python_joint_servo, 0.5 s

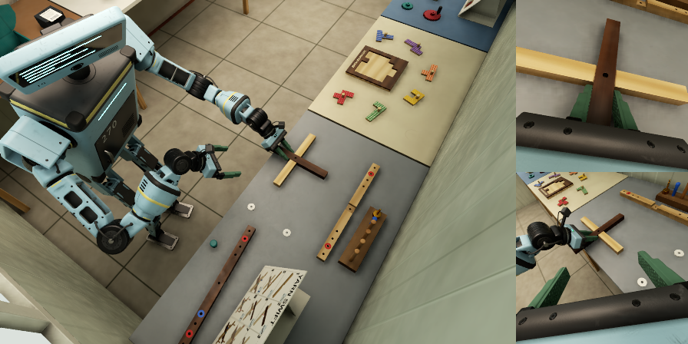R joints 70 25 -57 112 -143 64 27, 537 12 222, 59 57 -57, 70 -71 0, 110. L joints 53 21 -31 69 -149 41 4, 695 234 20, 75 -21 -63, -27 -96 1, 32. Torso joints 469. Base. Camera 880 -549 1240, -20 47 -86, 94 33 -4
right.servo_j([1.228, 0.439, -0.999, 1.959, -2.493, 1.110, 0.473])
right.gripper.move(0.110)
left.servo_j([0.930, 0.374, -0.544, 1.196, -2.606, 0.714, 0.077])
left.gripper.move(0.032)
torso.move(0.469)
base.move(0.000, 0.000, 0.000)

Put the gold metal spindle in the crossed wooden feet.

left.servo_j([0.929, 0.372, -0.541, 1.193, -2.607, 0.711, 0.081])
left.gripper.move(0.048)
